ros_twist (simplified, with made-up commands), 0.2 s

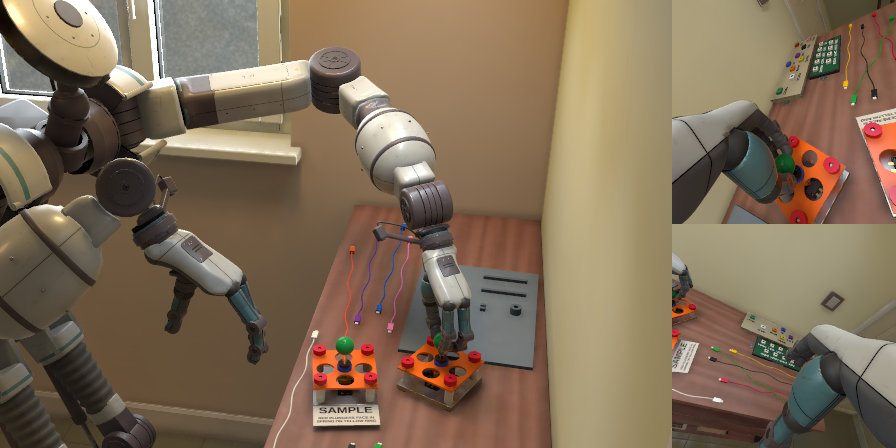R 618 -331 319, 0 0 -100, 100 0 0, 119, tips 21 -14 152, 30 130 154, 6 130 155. L 842 104 109, 1 -1 -100, -75 66 -1, 25, tips 21 -36 153, 34 -82 154, 8 -81 154. Base. Camera 1216 -1279 1059, -35 82 -45, 92 40 1

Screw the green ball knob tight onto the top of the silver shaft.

right_twist: {linear: {x: 0.000, y: 0.000, z: 0.000}, angular: {x: 0.00, y: 0.00, z: 0.00}}
right_gripper: {position: 0.119}
right_thumb: {thumb_x: 0.000, thumb_y: 0.000, thumb_z: 0.000}
right_index: {index_x: 0.000, index_y: 0.000, index_z: 0.000}
right_middle: {middle_x: 0.000, middle_y: 0.000, middle_z: 0.000}
left_twist: {linear: {x: 0.002, y: 0.001, z: 0.000}, angular: {x: 0.02, y: 0.03, z: -0.98}}
left_gripper: {position: 0.010}
left_thumb: {thumb_x: 0.000, thumb_y: 0.000, thumb_z: 0.000}
left_index: {index_x: 0.000, index_y: 0.000, index_z: 0.000}
left_middle: {middle_x: 0.000, middle_y: 0.000, middle_z: 0.000}
cmd_vel: {linear: {x: 0.000, y: 0.000}, angular: {z: 0.00}}
